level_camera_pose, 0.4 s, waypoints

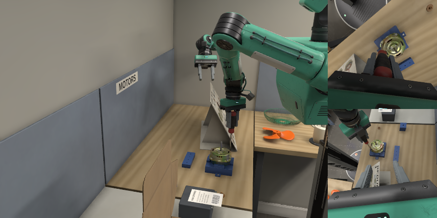R 215 350 1504, 0 74 -67, -100 0 -1, 50. L 309 513 1288, 2 100 -8, -88 -2 -47, 29. Base. Camera 1563, 0 32 95, 100 0 0
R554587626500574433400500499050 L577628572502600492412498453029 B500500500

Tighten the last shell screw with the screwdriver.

R554588626501574432400500499050 L577629572496600493411500546000 B500499500
